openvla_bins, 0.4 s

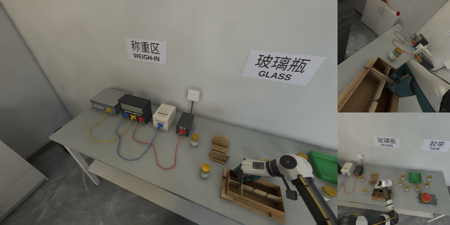R 337 307 640, -10 72 69, -91 -35 22, 0, tips 15 39 124, 24 52 126, 6 53 125, -10 41 59, -20 38 54. Base. Camera 705, -1 -76 -65

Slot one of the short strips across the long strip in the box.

128 131 130 128 128 128 0 128 122 130 129 131 129 128 130 129 128 128 128 127 127 128 128 128 128
